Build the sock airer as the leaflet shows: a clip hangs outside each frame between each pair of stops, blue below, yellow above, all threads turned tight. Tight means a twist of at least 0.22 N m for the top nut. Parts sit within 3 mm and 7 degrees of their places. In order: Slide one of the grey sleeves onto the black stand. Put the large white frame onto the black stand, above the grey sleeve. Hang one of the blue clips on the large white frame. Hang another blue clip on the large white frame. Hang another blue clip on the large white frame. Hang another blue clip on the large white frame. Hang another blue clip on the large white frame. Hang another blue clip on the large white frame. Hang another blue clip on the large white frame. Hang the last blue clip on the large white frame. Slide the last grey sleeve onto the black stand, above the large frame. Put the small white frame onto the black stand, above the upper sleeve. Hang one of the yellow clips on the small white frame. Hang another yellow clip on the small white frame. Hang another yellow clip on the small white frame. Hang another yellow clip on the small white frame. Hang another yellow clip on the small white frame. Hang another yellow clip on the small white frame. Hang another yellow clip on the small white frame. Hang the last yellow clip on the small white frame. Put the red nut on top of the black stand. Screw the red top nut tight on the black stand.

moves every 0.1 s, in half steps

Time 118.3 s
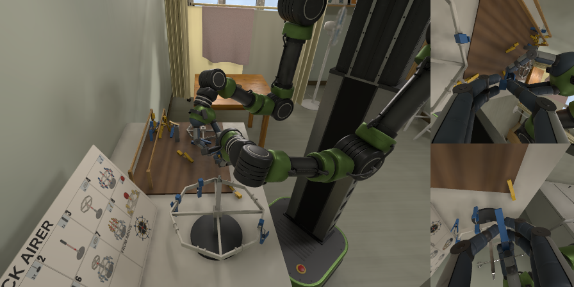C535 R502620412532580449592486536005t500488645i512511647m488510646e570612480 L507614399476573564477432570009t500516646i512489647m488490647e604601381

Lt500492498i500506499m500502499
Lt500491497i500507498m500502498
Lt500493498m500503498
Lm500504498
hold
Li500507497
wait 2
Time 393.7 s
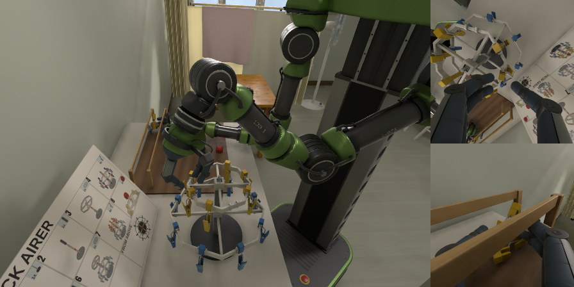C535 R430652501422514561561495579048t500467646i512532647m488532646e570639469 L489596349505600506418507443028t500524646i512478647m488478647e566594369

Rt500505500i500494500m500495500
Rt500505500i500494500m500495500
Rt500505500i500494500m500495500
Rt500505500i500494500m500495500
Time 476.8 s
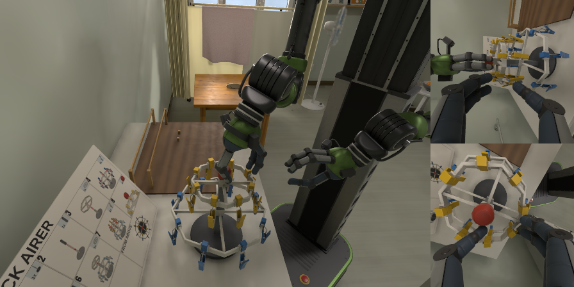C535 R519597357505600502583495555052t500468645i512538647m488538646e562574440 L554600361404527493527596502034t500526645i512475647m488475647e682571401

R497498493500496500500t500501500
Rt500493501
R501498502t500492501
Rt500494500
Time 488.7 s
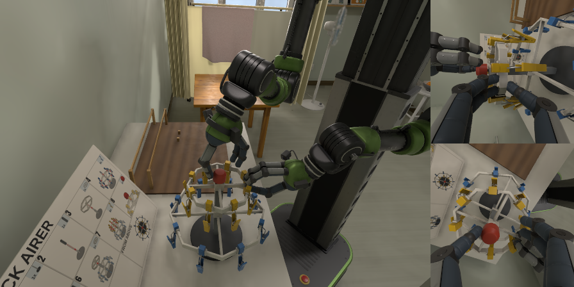C535 R509597363505600504580494560063t500457645i512538646m488537646e560574442 L527608359403525493525597502009t500514644i512488646m488488646e659578389

R529500531t500506500
R539500520t500508500
R544500504t500509500
R543500489500498500500t500509500 L502500499
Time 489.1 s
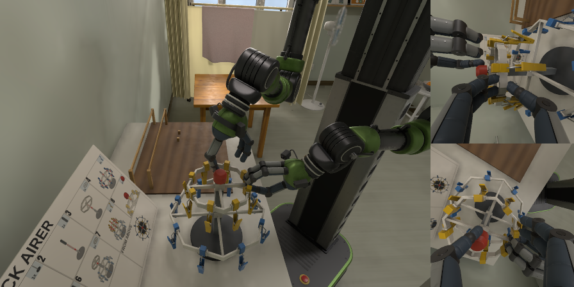C535 R514597369505600504581494559061t500460646i512538646m488537646e562576446 L527608360403525493525597501009t500514644i512488646m488488646e659578389

R539500474t500507499
R527500464t500501500
R515500460t500497500
R499500463t500494501
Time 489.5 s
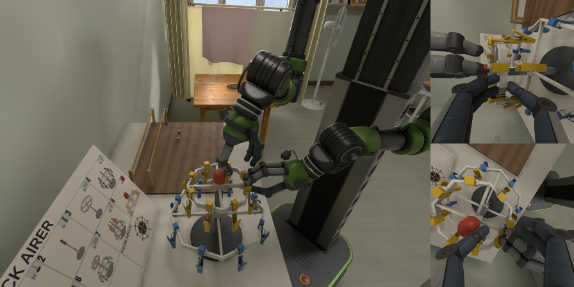C535 R519597363504600504580494560051t500469645i512538646m488537646e563575444 L527608359403525493525597502009t500514644i512488646m488488646e659578389

R485500467t500492501
R473498475500500500500t500490501
R464500483t500488501
R456500496498502501500t500486501m500492500
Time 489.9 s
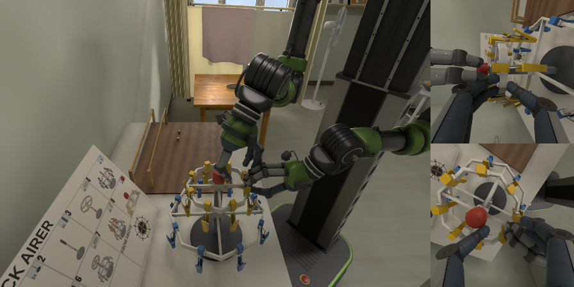C535 R517597359505600505578493562057t500469645i512538646m488548646e561574439 L527608358403525493525597502009t500514644i512488646m488488646e658579389

R456500509t500485501m500487500
R460500524t500489500m500481500 Lt500482492i500518491m500517492
R474500536500504500500
R489498540t500501500m500498500
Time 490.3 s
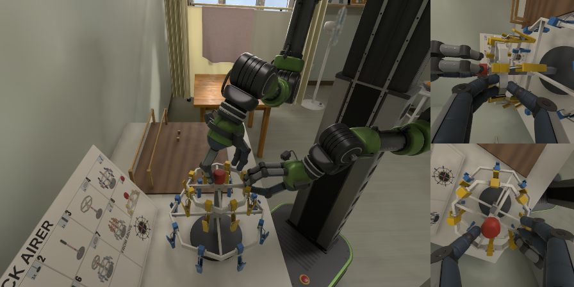C535 R510597361505600504579494561065t500454645i512538646m488535646e559574440 L527608359403525493525597502009t500515644i512489646m488488645e659578389

R502498539t500505500m500503500
R516498535500500500500t500507500
R526498528t500508500
R535500519t500508500
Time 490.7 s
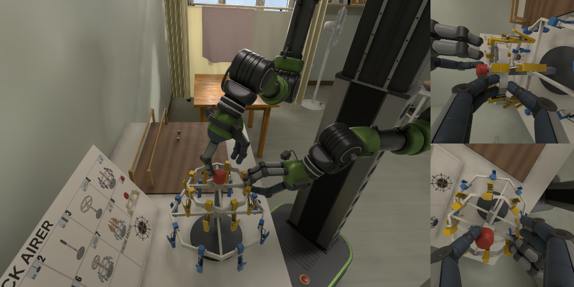C535 R511597367505600504579494561066t500455645i512538646m488537646e561575445 L527608359404525493525597502009t500515644i512489646m488489645e659578389

R542500505t500509500m500501500
R544500491t500510499
R541498475500496500500t500508499
R528500465t500502500
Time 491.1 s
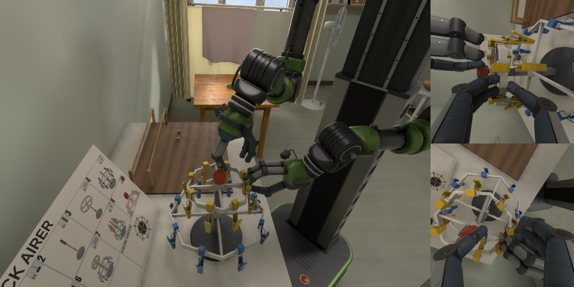C535 R517597368505600504579494561054t500467645i512538646m488538646e563576446 L527608360403525493525597501009t500515644i512489646m488489645e659578389

R515500460t500498501
R501500462t500496501
R489500466t500493501
R477500473t500490501
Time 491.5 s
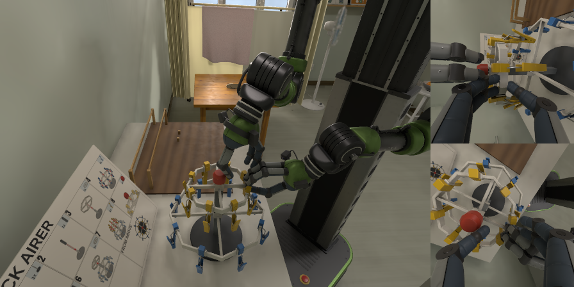C535 R519597361504600504579494562051t500470645i512538646m488538646e562575442 L527608359403525493525597502009t500515644i512489646m488489645e659578389

R465500481t500488501
R457500493498500501500t500485501m500494500
R453500508t500483501m500489500
R458500523t500486501m500483500
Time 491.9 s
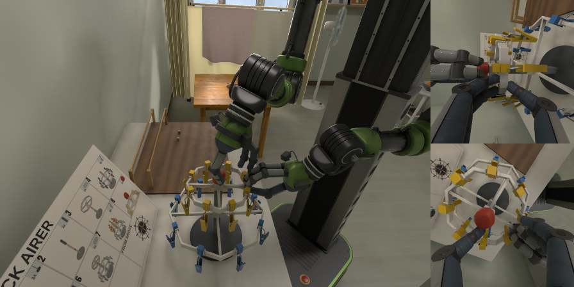C535 R513597358505600504577494564066t500458645i512538646m488545647e560573439 L527608358403525493525597502009t500515644i512489646m488488646e658579388

R472500535m500487499
R489498540t500501500m500498500
R502498539500500500500t500506500m500503500
R513498534t500507499
